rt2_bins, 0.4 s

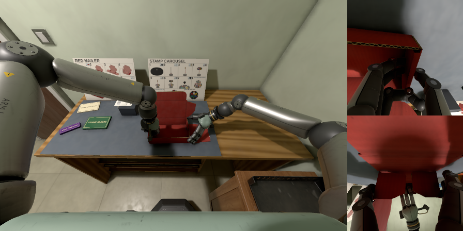R 534 -87 48, -7 78 -62, -99 -12 -4, 126, tips 0 -75 143, 23 85 141, 0 85 141, -23 86 140. L 521 132 45, 22 12 -97, -8 99 10, 4, tips 0 15 146, 23 -5 141, 0 -7 142, -23 24 91. Base. Head 0 48. Camera 131 -2 612, 67 0 -74, 0 -100 0

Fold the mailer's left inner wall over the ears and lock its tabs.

0 128 128 128 128 128 128 0 128 128 128 128 128 128 128 128 128 128 128 128 128 128 123 128 128 128 254 128 128 128 128 128 128 128 128 128 128 128 128 128 128 128 128 128
